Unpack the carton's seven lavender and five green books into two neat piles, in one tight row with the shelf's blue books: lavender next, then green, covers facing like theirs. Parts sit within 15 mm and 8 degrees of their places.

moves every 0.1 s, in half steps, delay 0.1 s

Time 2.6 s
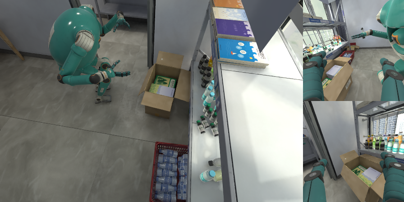C556 R450708469580507559559509419126t500425646i512574647m488574647e334723455 L434703595517507402403520485126t500575645i512426647m488426647e366743647

hold
hold
hold
L500498500
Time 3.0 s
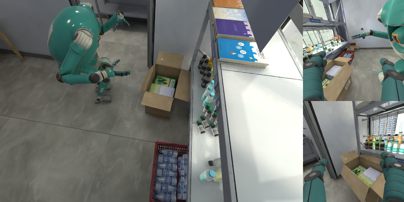C556 R450707469580507559558509419126t500425646i512574647m488574647e333721454 L434702595517507402403519485126t500575645i512426647m488426647e365741647

R500498500
B500499499
B501497497
B502494494
B504490490
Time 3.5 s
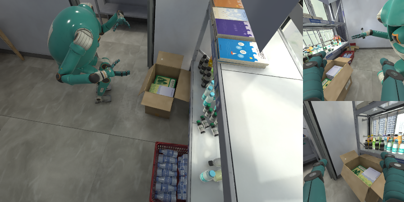C556 R450707468581507559558509419126t500425646i512574647m488574647e333720454 L435702594516507402403520485126t500575645i512426647m488426647e365741647

B505487487
B506484484
B506481480
B507478477
